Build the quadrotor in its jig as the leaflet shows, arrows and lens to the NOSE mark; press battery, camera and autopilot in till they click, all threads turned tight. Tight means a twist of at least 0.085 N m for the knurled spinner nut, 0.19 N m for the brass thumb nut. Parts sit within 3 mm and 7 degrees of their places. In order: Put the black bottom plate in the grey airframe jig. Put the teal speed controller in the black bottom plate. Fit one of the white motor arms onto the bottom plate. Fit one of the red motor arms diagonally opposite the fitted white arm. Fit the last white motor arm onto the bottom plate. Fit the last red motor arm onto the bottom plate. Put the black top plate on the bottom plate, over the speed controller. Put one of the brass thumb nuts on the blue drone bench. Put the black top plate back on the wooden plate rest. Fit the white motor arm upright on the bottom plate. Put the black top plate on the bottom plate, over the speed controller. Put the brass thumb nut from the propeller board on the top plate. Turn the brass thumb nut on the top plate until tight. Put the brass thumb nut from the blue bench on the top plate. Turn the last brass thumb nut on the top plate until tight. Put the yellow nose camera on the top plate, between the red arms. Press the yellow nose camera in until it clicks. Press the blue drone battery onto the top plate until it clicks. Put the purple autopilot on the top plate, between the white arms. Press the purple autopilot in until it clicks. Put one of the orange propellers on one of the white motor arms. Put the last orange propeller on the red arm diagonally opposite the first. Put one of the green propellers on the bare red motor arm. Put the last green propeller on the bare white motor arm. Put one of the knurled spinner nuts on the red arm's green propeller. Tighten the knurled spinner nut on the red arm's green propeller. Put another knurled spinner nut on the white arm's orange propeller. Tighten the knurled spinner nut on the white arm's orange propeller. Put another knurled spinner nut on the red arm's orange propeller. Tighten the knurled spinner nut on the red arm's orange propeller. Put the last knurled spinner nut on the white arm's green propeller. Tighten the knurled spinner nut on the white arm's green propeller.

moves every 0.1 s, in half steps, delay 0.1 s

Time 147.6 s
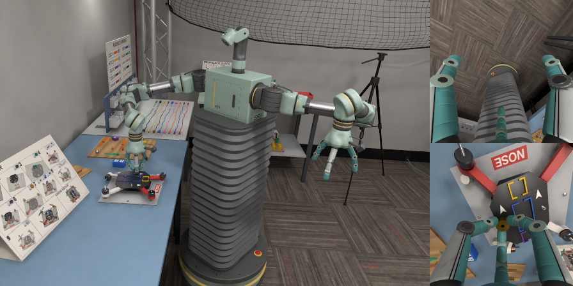C524 R423680571500600500427500432018t500485646i516509646m486509646e403611638 L614625494500600500447500415142t500582647i571459647m429459647e656590546

R500498502
R500498502500498500500
hold
hold
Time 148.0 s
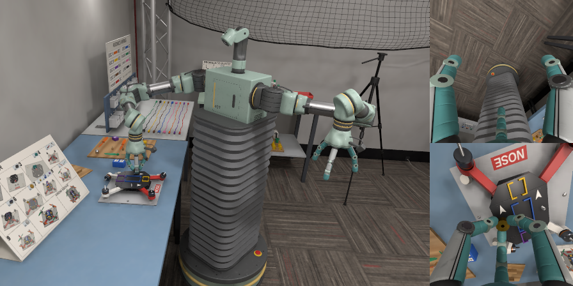C524 R423680571500600500427500432018t500485646i516509646m486509646e403611638 L614625494500600500447500415142t500582647i571459647m429459647e656590546

R500498502500500500500
hold
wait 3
R498498504
hold
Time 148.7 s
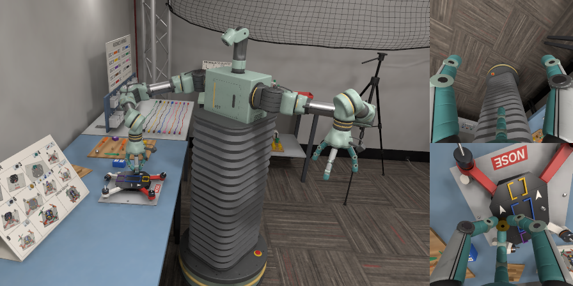C524 R423680571500600500427500432018t500485646i516509646m486509646e403611638 L614625494500600500447500415142t500582647i571459647m429459647e656590546

hold
R498500504
R496504502
R496508502
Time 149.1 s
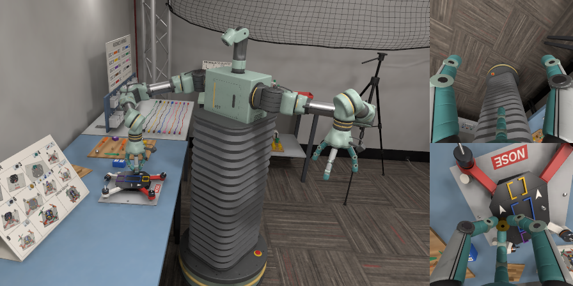C524 R422680571500600500427500432018t500485646i516509646m486509646e403611638 L614625494500600500447500415142t500582647i571459647m429459647e656590546

R498510502
R500510502
R500510502
R500512502
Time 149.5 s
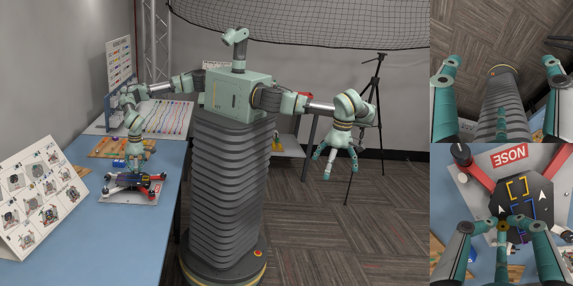C524 R422682571500600500427500432018t500485646i516509646m486509646e403611638 L614625494500600500447500415142t500582647i571459647m429459647e656590546

R500498502
hold
hold
R500498504i484489491m514493493
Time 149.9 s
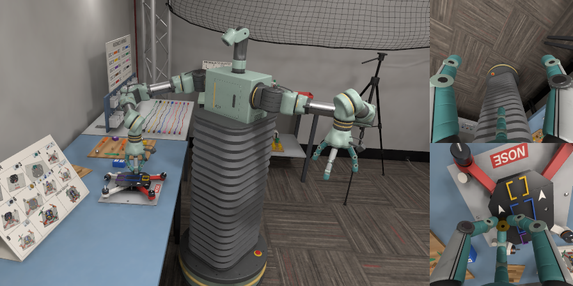C524 R422681571500600500427500432018t500485646i516509646m486509646e403611638 L614625494500600500447500415142t500582647i571459647m429459647e656590546

hold
hold
R500494504
R500492504
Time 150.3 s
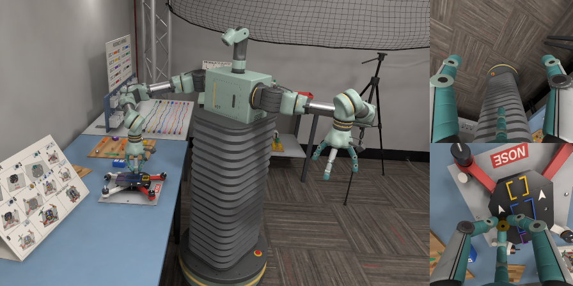C524 R422681571500600500427500432018t500485646i517509646m486509646e403611638 L614625494500600500447500415142t500582647i571459647m429459647e656590546

hold
hold
R500496502
R500496502
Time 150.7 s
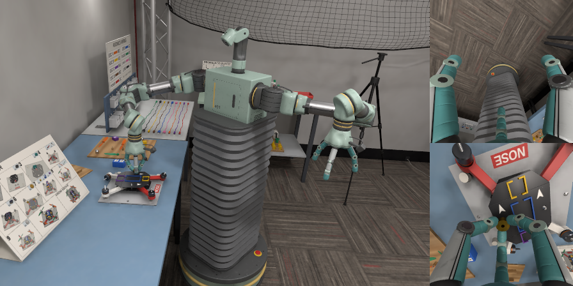C524 R422681571500600500427500432018t500485646i517509646m486509646e403611638 L614625494500600500447500415142t500582647i571459647m429459647e656590546

hold
hold
hold
hold
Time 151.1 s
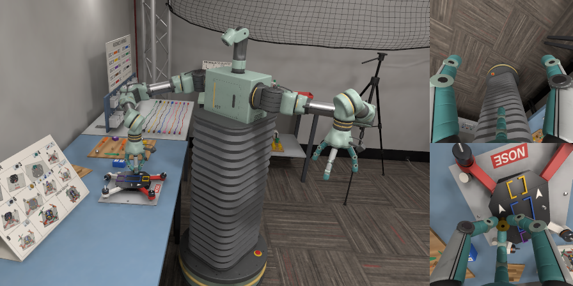C524 R422681571500600500427500432018t500485646i517509646m486509646e403611638 L614625494500600500447500415142t500582647i571459647m429459647e656590546

R498500502t501511494i483490490
R496502500
R494504500
R496504500
R496504500
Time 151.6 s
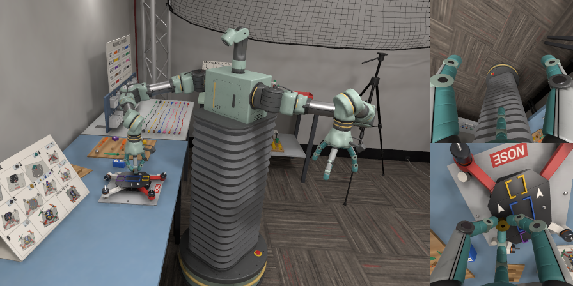C524 R421681571500600500427500432018t500485646i516509646m486509646e403611638 L614625494500600500447500415142t500582647i571459647m429459647e656590546

R498504502
R498506502
R500508504
R500510504
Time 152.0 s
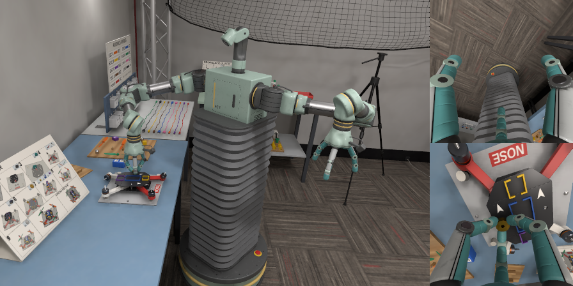C524 R421682570500600500427500432018t500485646i516509646m486509646e403611638 L615625494500600500447500415142t500582647i571459647m429459647e656590546

R500498502
Rt501511495
hold
hold
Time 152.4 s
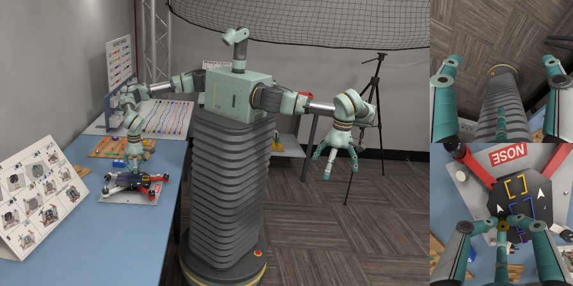C524 R421682570500600500427500432018t500485646i516509646m486509646e403611638 L614625494500600500447500415142t500582647i571459647m429459647e656590546

R500498504
hold
R500496504
R500492504
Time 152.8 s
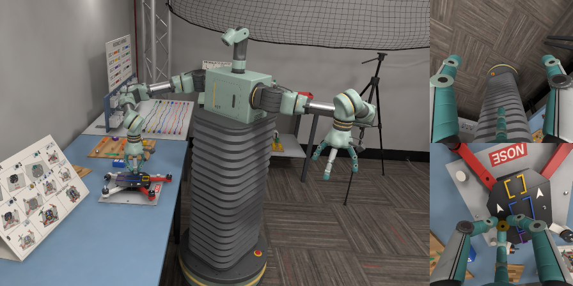C524 R421681570500600500427500432018t500485646i516509646m486509646e403611638 L614625494500600500447500415142t500582647i571459647m429459647e656590546

hold
hold
R500494502
hold
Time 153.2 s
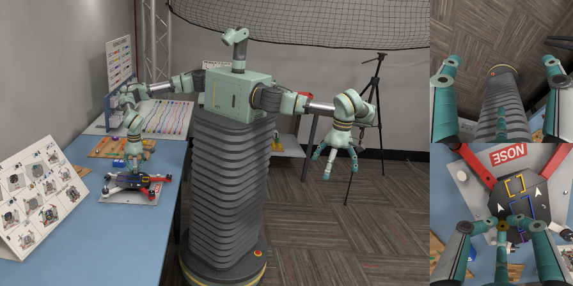C524 R421681571500600500427500432018t500485646i516509646m486509646e403610638 L614625494500600500447500415142t500582647i571459647m429459647e656590546

hold
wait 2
R500500502
R498504504t501511495i482491490m513493493
R498506504t501511495
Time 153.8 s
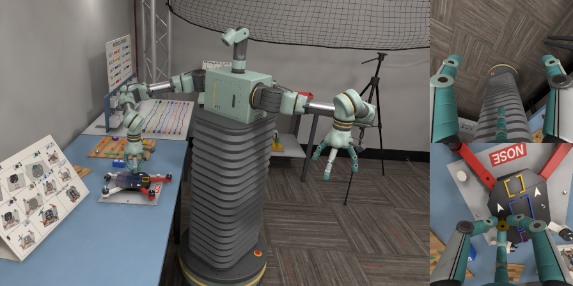C524 R421681570500600500427500432018t500485646i516509646m486509646e403610638 L614625494500600500447500415142t500582647i571459647m429459647e656590546

R498508504t501511495
R498506504t501511495
R500508504
R500498502
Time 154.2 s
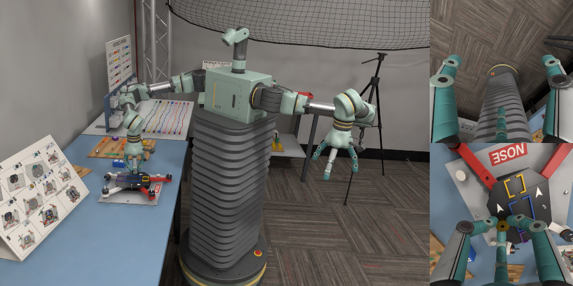C524 R421682571500600500427500432018t500485646i516509646m485509646e403611638 L615625494500600500447500415142t500582647i571459647m429459647e656590546

hold
hold
hold
R500498504
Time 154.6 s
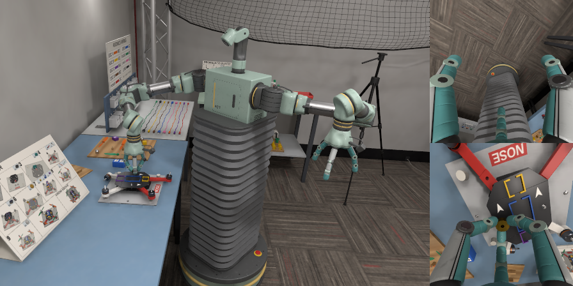C524 R421681570500600500427500432018t500485646i516509646m485509646e403611638 L614625494500600500447500415142t500582647i571459647m429459647e656590546

hold
hold
R500496504
R500492504t501511495i483490490m513494494
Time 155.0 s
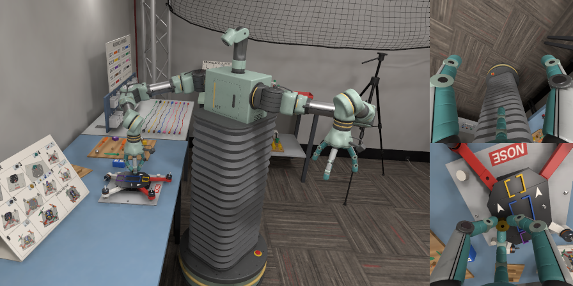C524 R421681571500600500427500432018t500485646i516509646m485509646e403611638 L614625494500600500447500415142t500582647i571459647m429459647e656590546

hold
R500492502
hold
hold
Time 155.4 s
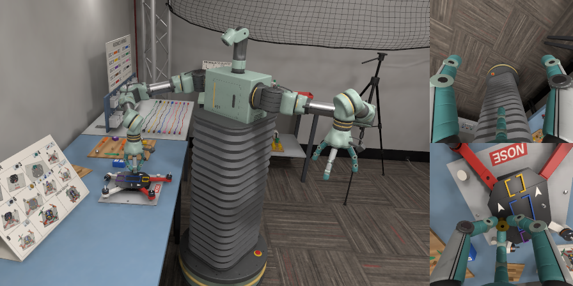C524 R421681571500600500427500432018t500485646i516509646m485509646e403610638 L614625494500600500447500415142t500582647i571459647m429459647e656590546

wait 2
R500500502
R502504502
R502506502
R502508502
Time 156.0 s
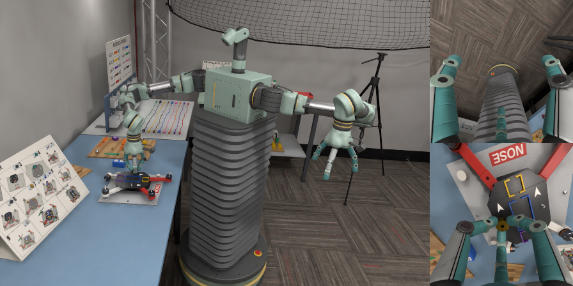C524 R421681570500600500427500432018t500485646i516509646m485509646e403610638 L614625494500600500447500415142t500582647i571459647m429459647e656590546

R500506502
R500508502
R500498502
hold
